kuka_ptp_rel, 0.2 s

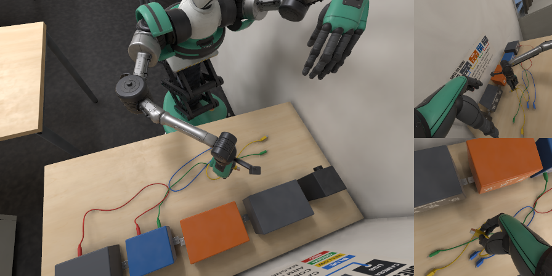R joints 106 41 -84 69 -86 89 -82, 646 -194 847, -18 67 -72, 31 -65 -69, 5, tips 18 54 119, 22 74 128, 4 74 126, -9 33 68, -20 33 62. L joints 130 5 -46 46 81 -97 -5, 595 -11 1220, 4 -7 -100, -61 78 -8, 96, tips 15 12 123, 21 -106 124, 4 -106 125, -13 -107 122, -28 -104 102. Torso joints 127. Base. Camera 763 -431 1516, -34 28 -90, 54 84 6

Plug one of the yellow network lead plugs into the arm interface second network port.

R: PTP_REL {A1 -3.12, A2 4.61, A3 2.41, A4 -1.94, A5 5.14, A6 -1.04, A7 4.27}
R: GRIP(0.0)
